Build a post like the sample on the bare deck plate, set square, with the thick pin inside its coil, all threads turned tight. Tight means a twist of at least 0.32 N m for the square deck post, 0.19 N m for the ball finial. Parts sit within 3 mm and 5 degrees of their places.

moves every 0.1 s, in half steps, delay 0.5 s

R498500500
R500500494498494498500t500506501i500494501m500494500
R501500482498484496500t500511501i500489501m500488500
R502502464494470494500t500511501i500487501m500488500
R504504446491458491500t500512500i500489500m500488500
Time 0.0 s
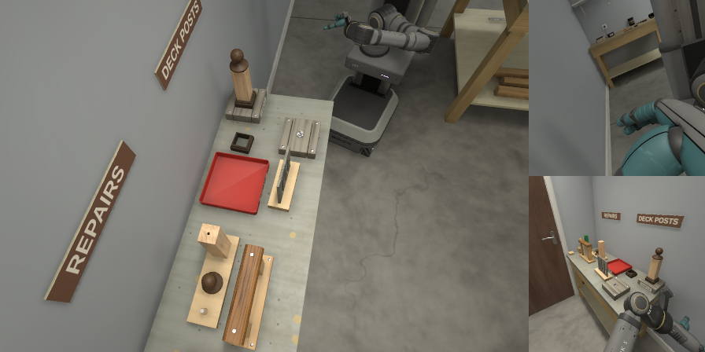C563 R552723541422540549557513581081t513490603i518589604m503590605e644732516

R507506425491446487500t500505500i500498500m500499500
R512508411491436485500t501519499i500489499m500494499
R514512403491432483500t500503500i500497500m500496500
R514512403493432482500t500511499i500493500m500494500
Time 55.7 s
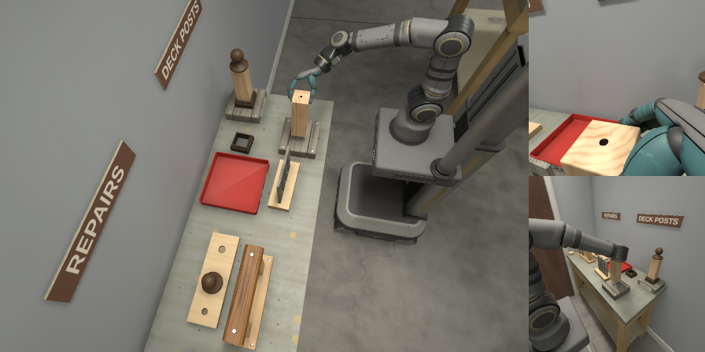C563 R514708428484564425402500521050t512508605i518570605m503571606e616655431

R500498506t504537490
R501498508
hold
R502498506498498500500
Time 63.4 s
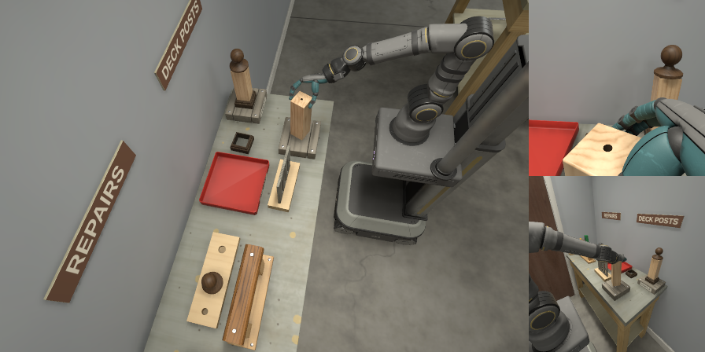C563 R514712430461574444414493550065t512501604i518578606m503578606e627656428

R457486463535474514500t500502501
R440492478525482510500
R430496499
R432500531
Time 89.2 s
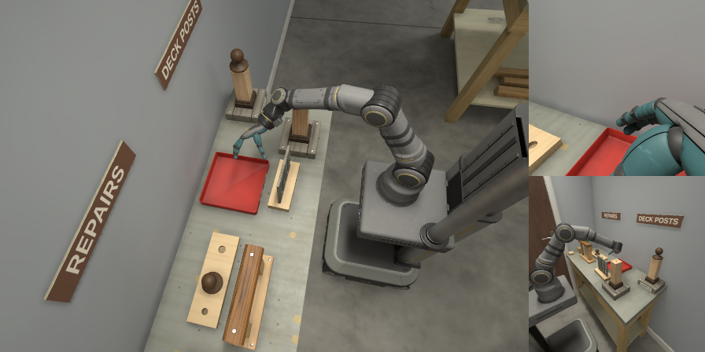C563 R468725380494567426400500508081t512490603i518589604m503589606e563668384

B507550500
B506543500
B505535500
B503526500
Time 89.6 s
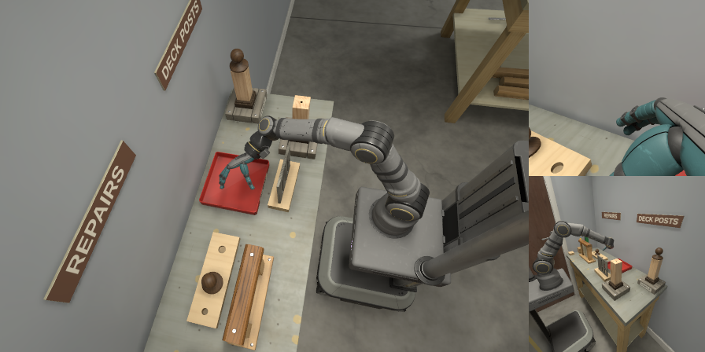C563 R457725350494567426400500508081t512490603i518589604m503589606e551668351

B502518500
B501509500
hold
hold
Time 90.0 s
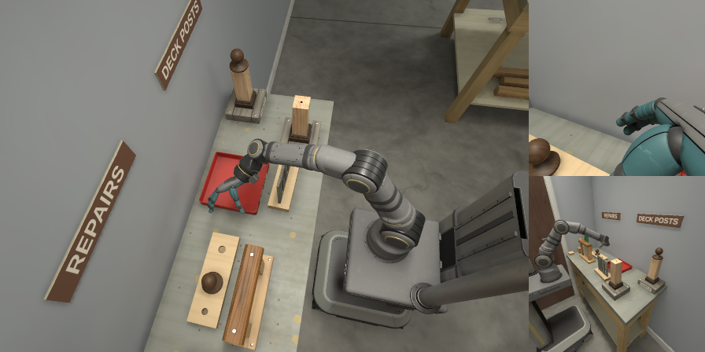C563 R450725333494567426400500508081t512490603i518589604m503589606e544668334

hold
hold
hold
hold
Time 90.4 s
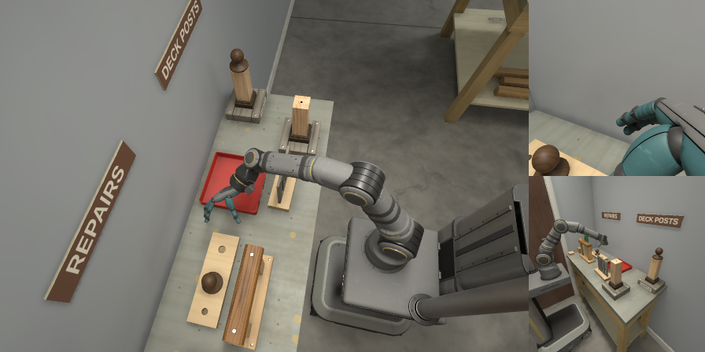C563 R449725328494567426400500508081t512490603i518589604m503589606e543668329

R487508487500498500500
R472520470500494500500
R456538447498490500500
R449552431498488500500
R444568418496486500500
R446578411496486500500
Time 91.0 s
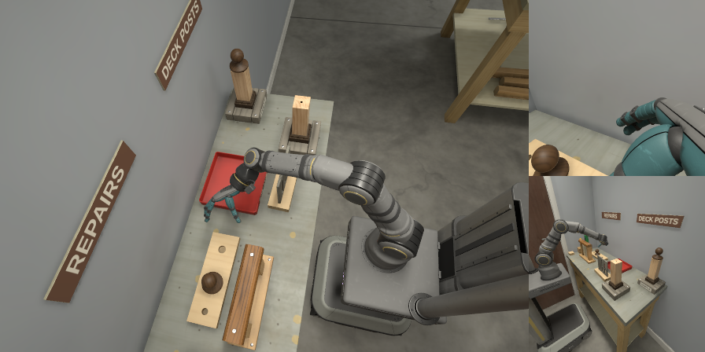C563 R449725328494567426400500508081t512490603i518589604m503589606e543668329

R454580417496486500500
R467574430498488500500
R480558447498490500500
R489542463498492500500
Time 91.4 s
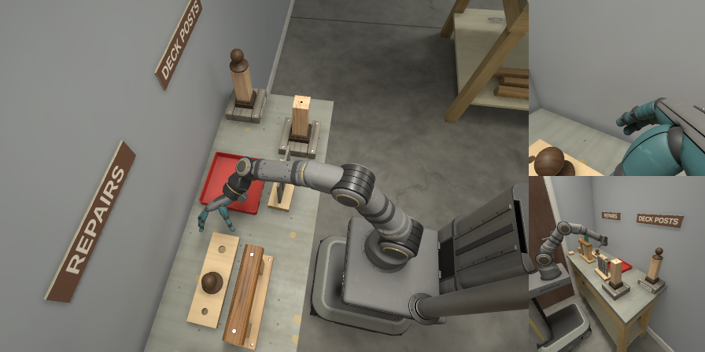C563 R442732319499567425400500502081t512490603i518589604m503589606e535675329

R497524480
hold
hold
hold
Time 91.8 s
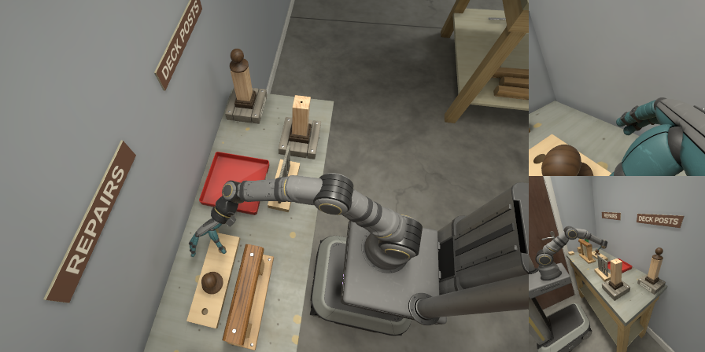C563 R434746305506565424400500493081t512490603i518589604m503589606e526684328

hold
R501504482t500507502i500491501m500495500
R503512462t500512501m500489499
R504518444t500511501i500493501m500489500
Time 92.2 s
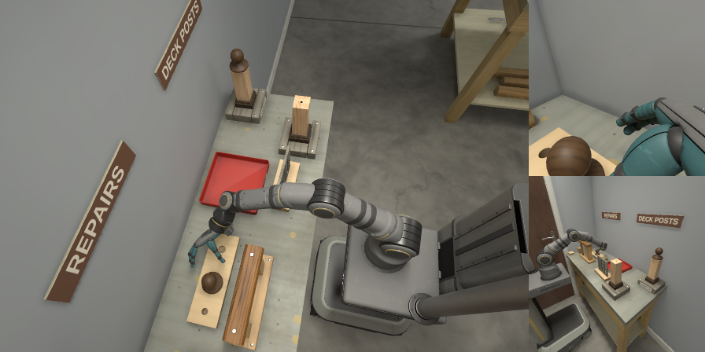C563 R433750301508565424400500490081t512490603i518589604m503589606e524686328

R506522441i500495500m500495500
R505520452500500502500t500499500m500497500
R504518466m500498500
R503510482t500497498
Rt500500499
